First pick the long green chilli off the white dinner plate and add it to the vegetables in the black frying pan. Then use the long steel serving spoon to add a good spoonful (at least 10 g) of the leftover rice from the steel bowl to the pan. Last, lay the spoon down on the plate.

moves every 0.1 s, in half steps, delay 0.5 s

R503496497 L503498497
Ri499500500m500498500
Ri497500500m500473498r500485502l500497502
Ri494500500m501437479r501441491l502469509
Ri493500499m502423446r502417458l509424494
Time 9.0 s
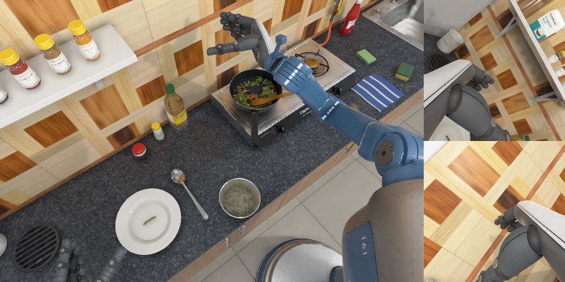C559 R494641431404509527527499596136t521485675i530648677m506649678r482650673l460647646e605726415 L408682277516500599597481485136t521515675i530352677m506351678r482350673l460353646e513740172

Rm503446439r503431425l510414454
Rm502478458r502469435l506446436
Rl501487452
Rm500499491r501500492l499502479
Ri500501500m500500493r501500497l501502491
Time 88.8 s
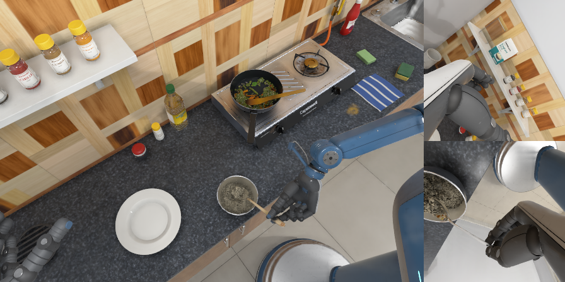C559 R536735312421514440534591476000t522557676i533574678m509574677r486562579l469560572e678662376 L408612277515500599597481485136t521515675i530352677m506351678r482350673l460353646e513670172

R477476508472508482500
R478482513473508484500
R480488520476506487500
R482494522478504488500
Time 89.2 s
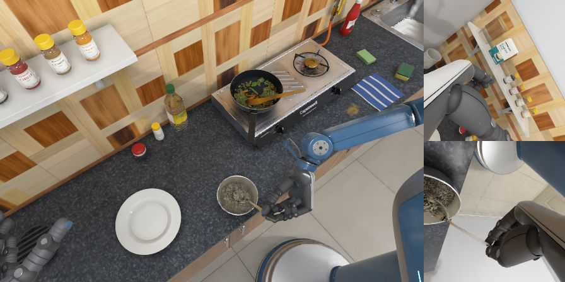C559 R530728313418515445546575452000t522557676i533574678m509574677r486562579l469560572e671665378 L408612277515500599597481485136t521515675i530352677m506351678r482350673l460353646e513670172

R484500522480504490500t502524491m499493497
R485510523489502495500
R488518520
R490518516
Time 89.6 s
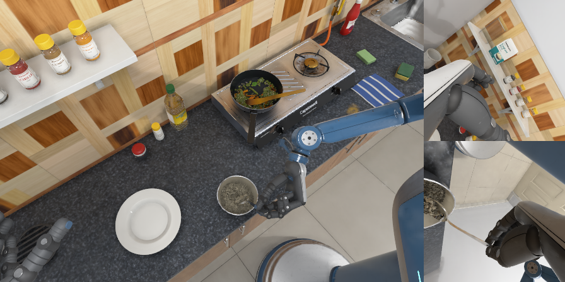C559 R525724316416516448551556435000t522557676i533574678m509575678r486562579l469560572e666668380 L408612277515500599597481485136t521515675i530352677m506351678r482350673l460353646e513670172

R492518512
R497520510505502503500
R501522504509502505500
R506520493515500506500
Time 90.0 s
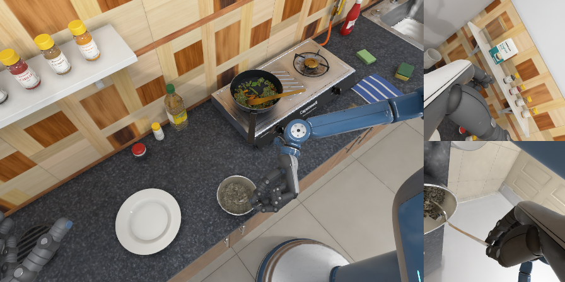C559 R522726321416516447553547430000t521557676i533574678m509575678r486562579l469560572e663670381 L408612277515500599597481485136t521515675i530352677m506351678r482350673l460353646e513670172

R511518482518500509500
R514518479518502509500
R514518479518502509500
R513518481518500509500
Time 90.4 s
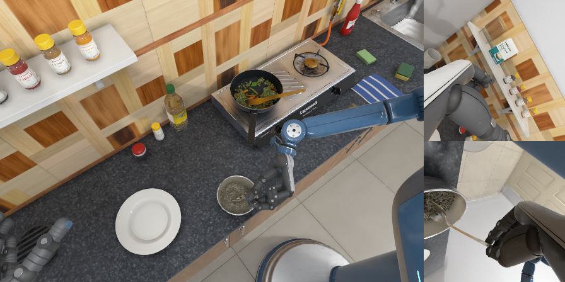C559 R520731324416515448552550431000t521557676i533574678m509575678r486562579l469560572e661672380 L408612277516500599597481485136t521515675i530352677m506351678r482350673l460353646e513670172

R513520481518500509500
R511522482520500512500
R510522484520500512500
R510522484518502509500
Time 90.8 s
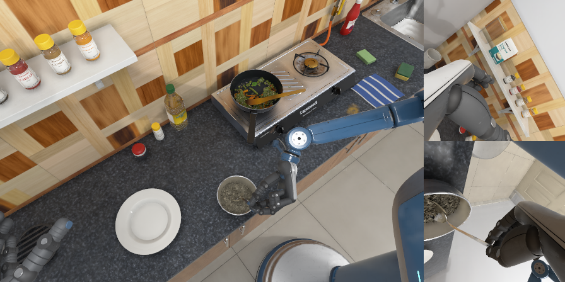C559 R522735320415515450548561437000t521557676i533574678m509575678r486562579l469560572e663671378 L408612277516500599597481485136t521515675i530352677m506351678r482350673l460353646e513670172

R510524486518502509500
R509526488518500509500
R509526490518500509500
R506524491518502509500
